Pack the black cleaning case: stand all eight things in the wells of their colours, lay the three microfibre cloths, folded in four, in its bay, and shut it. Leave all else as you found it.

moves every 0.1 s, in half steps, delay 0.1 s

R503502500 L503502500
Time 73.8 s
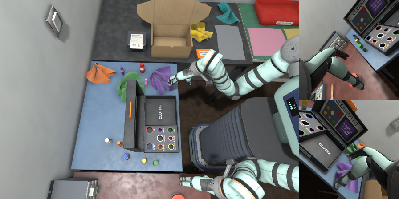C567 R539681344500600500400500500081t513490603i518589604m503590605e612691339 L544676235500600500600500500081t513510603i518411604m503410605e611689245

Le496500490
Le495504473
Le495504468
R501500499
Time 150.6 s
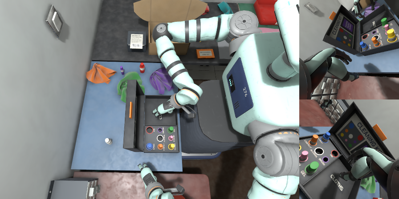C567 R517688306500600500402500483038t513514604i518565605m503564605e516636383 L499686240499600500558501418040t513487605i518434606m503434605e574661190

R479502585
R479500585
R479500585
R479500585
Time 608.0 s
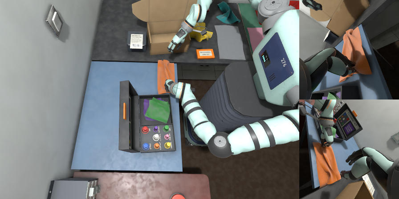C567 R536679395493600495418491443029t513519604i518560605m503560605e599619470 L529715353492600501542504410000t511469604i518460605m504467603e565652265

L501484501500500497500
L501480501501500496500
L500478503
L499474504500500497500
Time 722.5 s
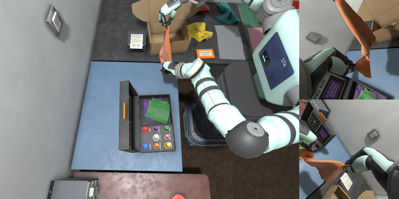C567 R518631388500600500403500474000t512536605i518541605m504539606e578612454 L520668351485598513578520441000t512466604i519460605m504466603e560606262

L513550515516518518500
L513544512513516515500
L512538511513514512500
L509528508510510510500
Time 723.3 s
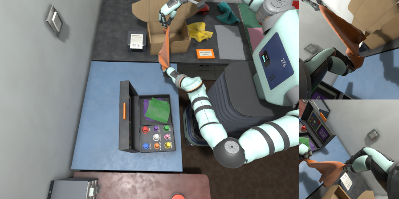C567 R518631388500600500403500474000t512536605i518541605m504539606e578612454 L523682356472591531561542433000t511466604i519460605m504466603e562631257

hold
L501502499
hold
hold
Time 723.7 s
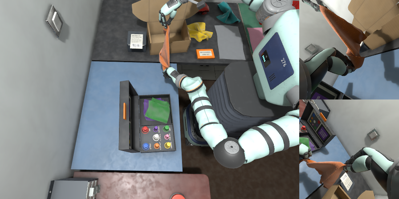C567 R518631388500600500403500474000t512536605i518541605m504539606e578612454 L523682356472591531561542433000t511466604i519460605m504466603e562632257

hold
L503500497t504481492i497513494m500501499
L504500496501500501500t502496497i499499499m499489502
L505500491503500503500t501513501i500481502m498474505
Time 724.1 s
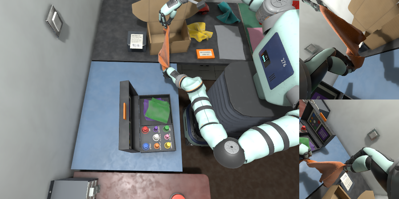C567 R518631388500600500403500474000t512536605i518541605m504539606e578612454 L523682356472591531561542433000t512466604i519460605m504466603e562631257

L507498490504502504500t501519501i500478502m500473503
L510498487504502504500t502521501i499476499m501483501
L510498484506502506500t501512500i499487498m501490498
L510498484506502506500t500504500i499495499e509508481
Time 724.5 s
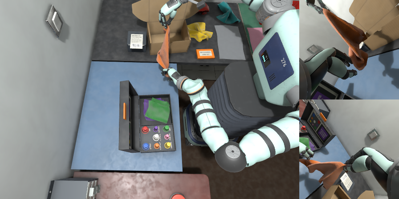C567 R518631388500600500403500474000t512536605i518541605m504539606e578612454 L524681354470589534559545433028t512481605i519441607m503441606e564634254

L511498486506502506500e509506481
L510500484507502504500m500499500
L511498486507502504500
L511498486506500506500
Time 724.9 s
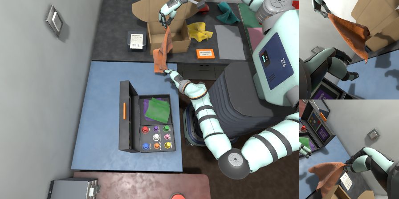C567 R518631388500600500403500474000t512536605i518541605m504539606e578612454 L525681351467586538556551435037t513485605i518436606m503436605e566636249

L511500486506500506500
L508500486504502504500
L505500489504502504500
L506500494
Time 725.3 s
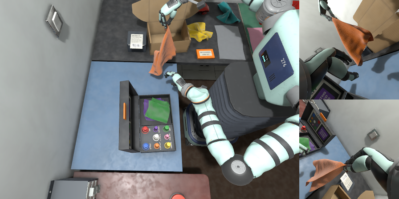C567 R518631388500600500403500474000t512536605i518541605m504539606e578612454 L527680349464584542554555437036t513485605i518436606m503436605e570640244

L506500497
L503500497501500501500
hold
hold
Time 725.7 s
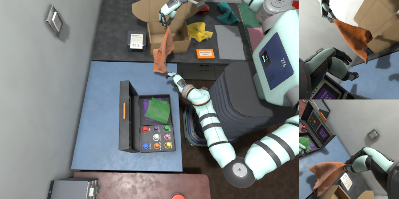C567 R518631388500600500403500474000t512536605i518541605m504539606e578612454 L528680348463582544553557437036t513485605i518436606m503436605e571641243

hold
hold
hold
hold
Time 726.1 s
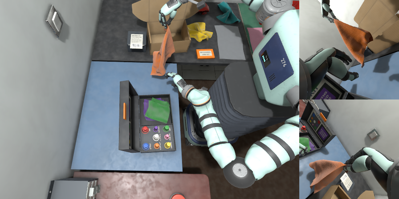C567 R518631388500600500403500474000t512536605i518541605m504539606e578612454 L528680347463582544553557437036t513485605i518436606m503436605e571641243

hold
hold
hold
hold
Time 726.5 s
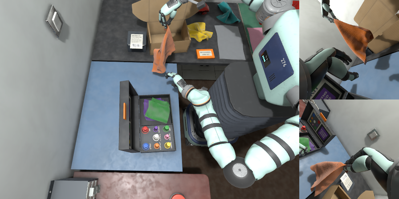C567 R518631388500600500403500474000t512536605i518541605m504539606e578612454 L528680347463582544553557437036t513485605i518436606m503436605e571641243

hold
hold
hold
hold
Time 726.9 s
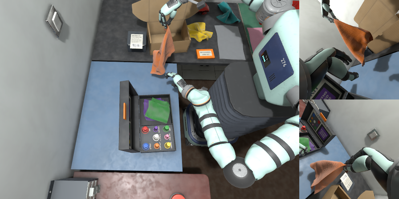C567 R518631388500600500403500474000t512536605i518541605m504539606e578612454 L528680347463582544553557437036t513485605i518436606m503436605e571641243

hold
hold
hold
hold
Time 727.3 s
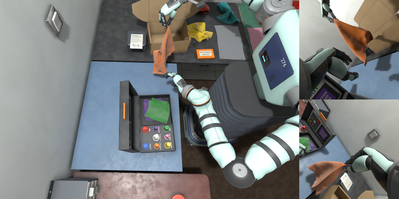C567 R518631388500600500403500474000t512536605i518541605m504539606e578612454 L528680347463582544553557437036t513485605i518436606m503436605e571641243

hold
hold
hold
hold
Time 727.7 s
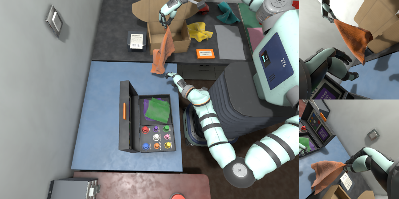C567 R518631388500600500403500474000t512536605i518541605m504539606e578612454 L528680347463582544553557437036t513485605i518436606m503436605e571641243

hold
hold
hold
hold
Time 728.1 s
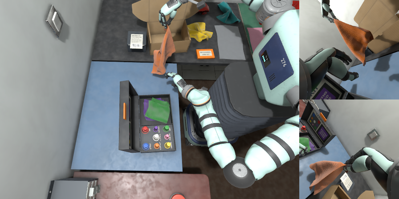C567 R518631388500600500403500474000t512536605i518541605m504539606e578612454 L528680347463582544553557437036t513485605i518436606m503436605e571641243

hold
hold
hold
hold
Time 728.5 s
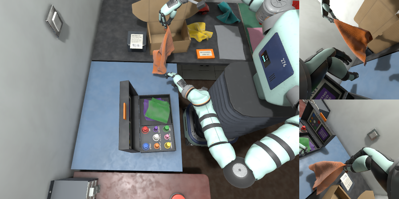C567 R518631388500600500403500474000t512536605i518541605m504539606e578612454 L528680347463582544553557437036t513485605i518436606m503436605e571641243

hold
hold
hold
hold
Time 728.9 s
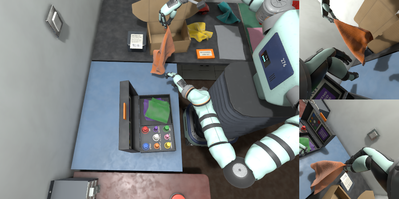C567 R518631388500600500403500474000t512536605i518541605m504539606e578612454 L528680347463582544553557437036t513485605i518436606m503436605e571641243

hold
hold
hold
hold
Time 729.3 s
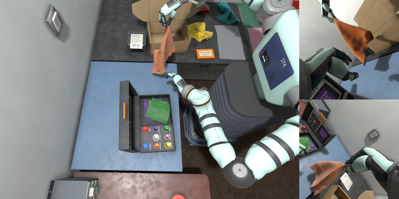C567 R518631388500600500403500474000t512536605i518541605m504539606e578612454 L528680347463582544553557437036t513485605i518436606m503436605e571641243

hold
hold
hold
hold
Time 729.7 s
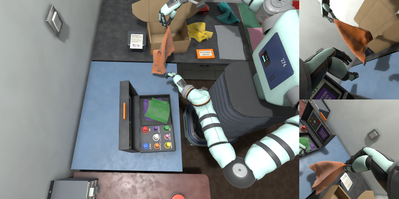C567 R518631388500600500403500474000t512536605i518541605m504539606e578612454 L528680347463582544553557437036t513485605i518436606m503436605e571641243

hold
hold
hold
hold
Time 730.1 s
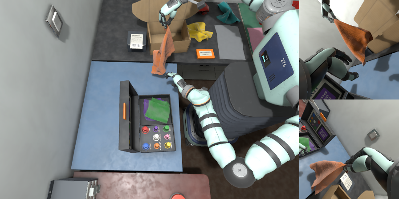C567 R518631388500600500403500474000t512536605i518541605m504539606e578612454 L528680347463582544553557437036t513485605i518436606m503436605e571641243

hold
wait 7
L503500497501498499500
L504500496506496497500
L505498491510492496500
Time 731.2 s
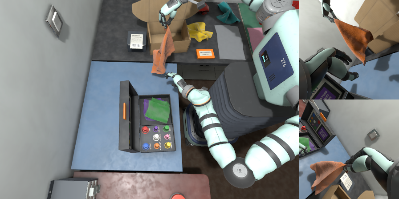C567 R518631388500600500403500474000t512536605i518541605m504539606e578612454 L528679347463582544554558439036t513485605i518436606m503436605e571641243

L508498488513488495500
R503500497500502500500 L510496484517484494500
R501500493500504500500 L509496481521482492500
R501500487500508500500 L511496483521480492500
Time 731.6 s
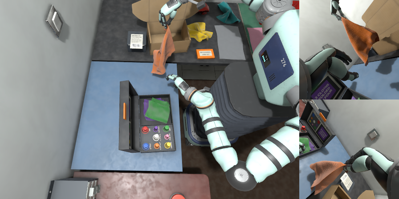C567 R518631388500600500403500475000t512536605i518541605m504539606e578612454 L529678345462578549562561451036t513485605i518436606m503436605e575647240

R500500483501512501500 L511496483521480492500e528536491
R500500480501514501500 L511496483521480492500e528534491
R499500477500516500500 L509496481521480492500
R499500477500518500500 L511496483521482492500
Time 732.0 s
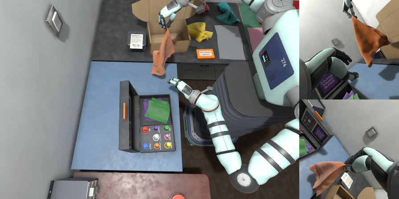C567 R517631384500600500401500484000t513536605i518541605m504539606e575610451 L531677341459572555573563472036t513485605i518436606m503436605e582656238

R499500477500518500500 L511496483521482492500
R498500479500518500500 L511496483521480492500
R498500476500518500500 L510496484520480494500
R498498476500518500500 L511496486521480492500
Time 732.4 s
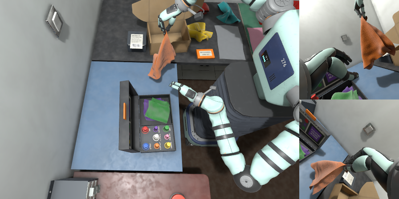C567 R516631379500600500400500498000t513536605i518542605m504539606e571607446 L533675337455566560579561493036t513485605i518436606m503436605e590665237

R498498479500518500500 L512496484521480492500e527532506
R498500479499518501500 L512496484521480492500
R499500477500516503500 L510496484521480492500
R499500477501516501500 L510496484520482494500
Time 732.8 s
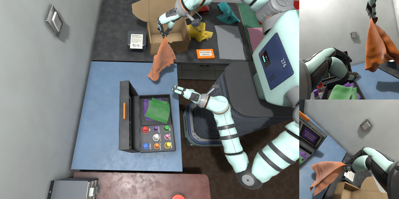C567 R515630374500600500401500512000t513536605i518542605m504539606e568603440 L535674333449559563582555515036t513485605i518436606m503436605e597673239

R499500477500518500500 L508496486520482494500
R499498477500518500500 L507496487521480492500
R498498479500518500500 L505498489520480491500
R498500479500518500500 L503498491520480491500e519528529
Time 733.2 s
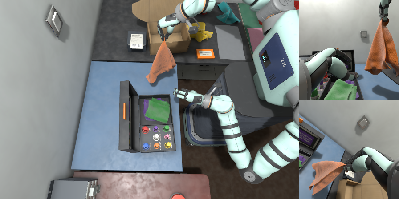C567 R515630369500600500403500524000t513536605i518542605m504539606e565599433 L536673330444552564582547533036t513485605i518436606m503436605e605680242

R499500477500518500500 L500498494521480492500
R499500477499518501500 L498498496521480492500
R498500479499516501500 L498498496521480492500
R498500479500516500500 L498498496521480492500
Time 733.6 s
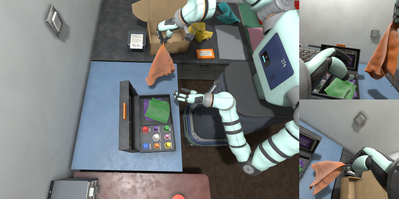C567 R514630363500600500408500539000t513536605i518542605m504539606e563595425 L535671328437545563577533554036t513485605i518436606m503436605e610687250

R499498477501518501500 L497498497518480493500
R501500479501518501500 L496498496518480493500e511520544
R500500480500518500500 L497498494521482492500
R498498479499518501500 L498498496521482492500
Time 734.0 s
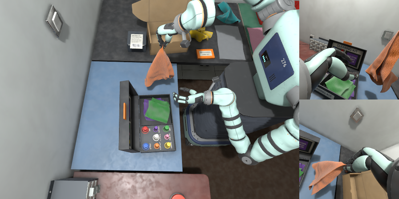C567 R513629359500600500414500551000t513536605i518542605m504539606e562591417 L534671327430540560570519569036t513485605i518436606m503436605e614693260

R499498477499518501500 L497498497520480491500
R499500477500518500500 L497498497518482493500
R498500479500516500500 L500500497515486495500
R498500479500516500500 L500500497508490497500
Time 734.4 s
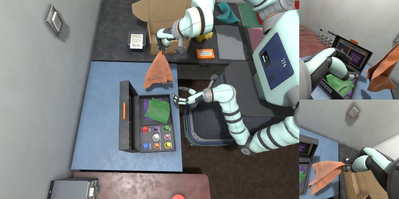C567 R512629354500600500422500562000t514536605i518542605m504539606e562587408 L533670326425535556561504579036t513485605i518436606m503436605e618696270

R499500477501518501500 L500500500506494497500
R500500480500516503500 Le494500506
R500498483499512501500
R501500490500510500500
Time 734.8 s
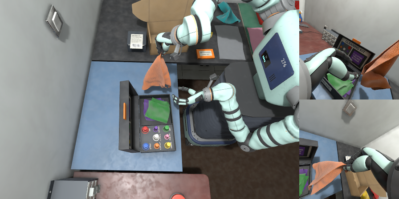C567 R512629349500600500430500572000t514536605i518542606m504538606e563585399 L532670326423535554557500582036t513485605i518436606m503436605e619697274

R503500494500506500500
hold
hold
hold
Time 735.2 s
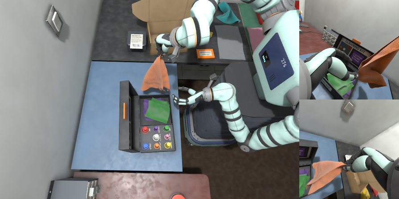C567 R511629348500600500433500574000t514536605i518542606m504538606e563585396 L532670326423535554557500582036t513485605i518436606m503436605e618697274

hold
hold
L501502501
hold
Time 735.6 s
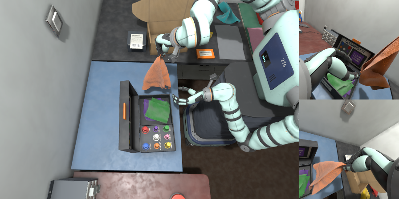C567 R511629348500600500433500574000t514536605i518542606m504538606e563585396 L532670326423535554557500582036t513485605i518436606m503436605e618697274

hold
hold
hold
hold
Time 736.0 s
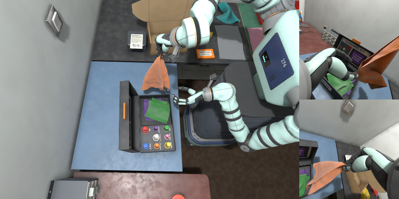C567 R511629348500600500433500574000t514536605i518542606m504538606e563585396 L532670326423535554557500582036t513485605i518436606m503436605e618697274

hold
hold
hold
hold
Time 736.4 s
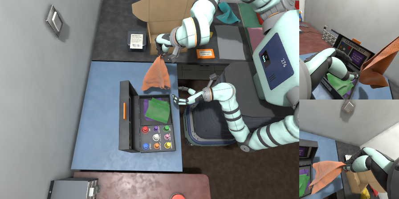C567 R511629348500600500433500574000t514536605i518542606m504538606e563585396 L532670326423535554557500582036t513485605i518436606m503436605e618697274

hold
hold
hold
hold
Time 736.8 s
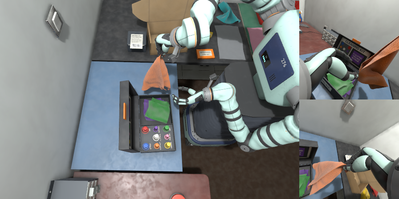C567 R511629348500600500433500574000t514536605i518542606m504538606e563585396 L532670326423535554557500582036t513485605i518436606m503436605e618697274

hold
hold
hold
hold
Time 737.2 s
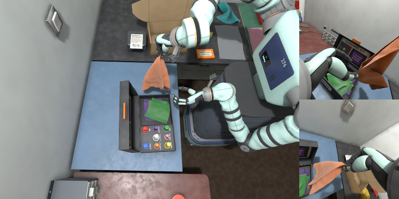C567 R511629348500600500433500574000t514536605i518542606m504538606e563585396 L532670326423535554557500582036t513485605i518436606m503436605e618697274

hold
hold
hold
hold
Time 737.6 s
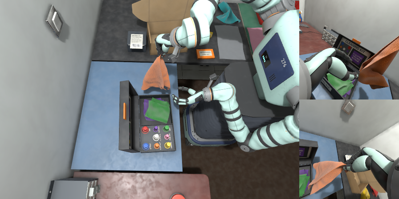C567 R511629348500600500433500574000t514536605i518542606m504538606e563585396 L532670326423535554557500582036t513485605i518436606m503436605e618697274

hold
hold
hold
hold
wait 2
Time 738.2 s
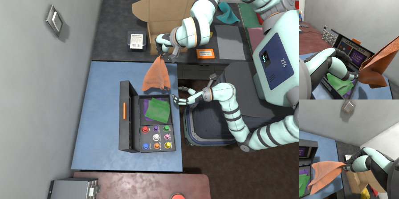C567 R511629348500600500433500574000t514536605i518542606m504538606e563585396 L532670326423535554557500582036t513485605i518436606m503436605e618697274

hold
hold
hold
hold
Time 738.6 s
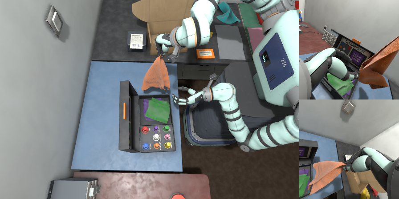C567 R511629348500600500433500574000t514536605i518542606m504538606e563585396 L532670326423535554557500582036t513485605i518436606m503436605e618697274

hold
hold
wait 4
Lt500499500i500502500
L501500501503498500500t500494500i500506500m500505500
